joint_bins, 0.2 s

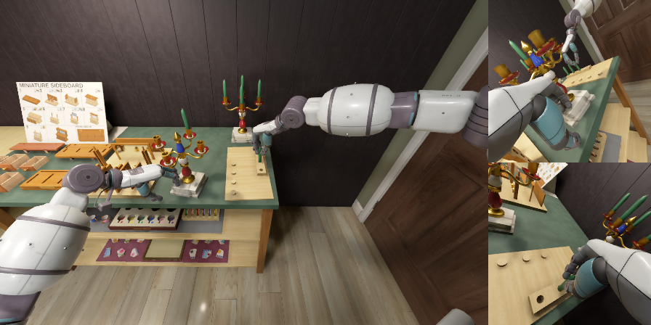R joints 125 66 -110 99 76 -38 23, 789 -376 89, 3 1 -100, 95 31 3, 1, tips 22 49 152, 34 71 155, 8 70 154. L joints 65 28 -31 93 79 -65 -42, 770 41 43, 13 -34 -93, -30 88 -36, 61, tips 22 -17 153, 30 -99 154, 6 -99 155. Torso joints 424. Base. Head -24 40. Camera 216 -35 567, 70 -32 -64, -41 -91 0

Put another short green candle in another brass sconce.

128 128 128 128 128 128 128 0 128 128 128 128 127 128 128 128 128 128 128 128 128 128 128 128 99 128 128 128 128 128 128 127 128 128 128 128 128 128 128 128
